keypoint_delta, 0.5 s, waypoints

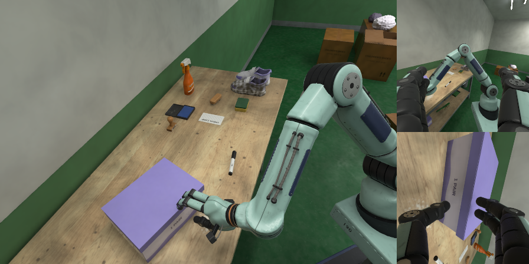R -68 713 407, -69 59 42, -51 -81 30, 56, tips 0 -40 176, 15 38 178, -15 38 178. L 364 305 96, -16 7 98, 97 -16 17, 152, tips 0 92 177, 15 -91 178, -15 -91 178. Camera 843, -4 67 74, 100 6 0

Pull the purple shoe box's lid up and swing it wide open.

R466510531501505498497497501t500500500i500500500m500500500 L500500500
